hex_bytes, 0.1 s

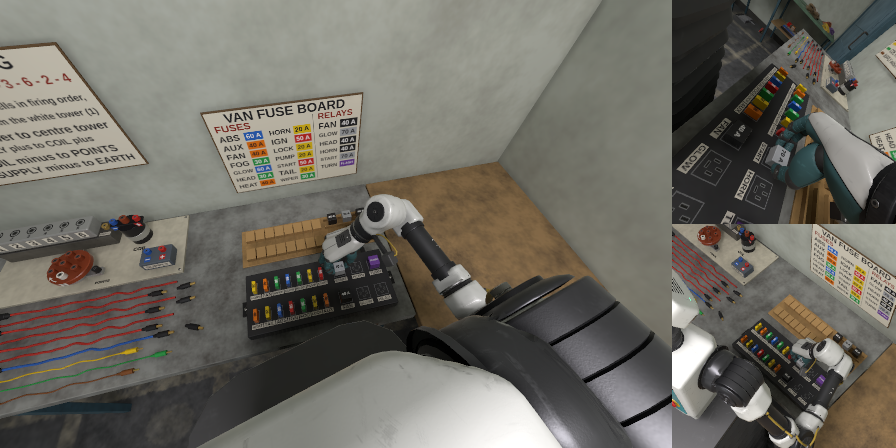R 6 655 316, -1 100 1, -97 0 -23, 23, tips 15 27 124, 24 65 125, 6 65 125, -11 43 56, -22 42 51. Base. Head -25 55. Camera 720, 0 82 57, 100 0 0

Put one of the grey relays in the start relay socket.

7FB800802800800800C657FE7B380D80982980D80182980F800800800800800800800800800800800
